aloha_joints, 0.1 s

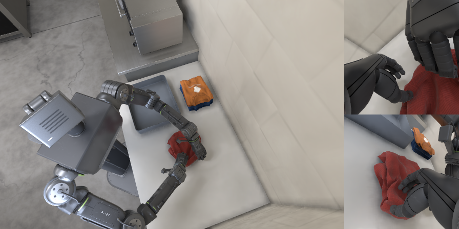R joints 57 13 -95 80 81 -41 -37, 410 99 54, 1 0 -100, -13 99 0, 37, tips 13 14 104, 18 64 105, 3 64 105, -10 65 102, -23 66 91. L joints 8 28 -22 97 42 -53 -19, 494 170 53, 7 -5 -100, -79 61 -9, 37, tips 13 -14 105, 18 -64 105, 4 -64 105, -10 -65 102, -23 -66 92. Torso joints 837. Base. Camera 490 -78 1208, -18 35 -92, 93 35 -5
[0.139, 0.492, -0.376, 1.696, 0.729, -0.932, -0.339, 0.46, 0.013, -0.014, 0.105, 0.018, -0.064, 0.105, 0.004, -0.064, 0.105, -0.010, -0.065, 0.102, -0.023, -0.066, 0.092, 0.995, 0.227, -1.655, 1.392, 1.418, -0.717, -0.653, 0.46, 0.013, 0.014, 0.104, 0.018, 0.064, 0.105, 0.003, 0.064, 0.105, -0.010, 0.065, 0.102, -0.023, 0.066, 0.091, 0.837, 0.000, 0.000, 0.000]

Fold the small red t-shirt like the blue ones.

[0.144, 0.501, -0.369, 1.731, 0.729, -0.965, -0.317, 0.47, 0.013, -0.014, 0.105, 0.018, -0.064, 0.105, 0.004, -0.064, 0.105, -0.010, -0.065, 0.102, -0.024, -0.066, 0.092, 1.015, 0.238, -1.649, 1.428, 1.413, -0.734, -0.623, 0.47, 0.013, 0.015, 0.104, 0.018, 0.064, 0.106, 0.003, 0.065, 0.105, -0.010, 0.065, 0.102, -0.024, 0.066, 0.092, 0.837, 0.000, 0.000, 0.000]
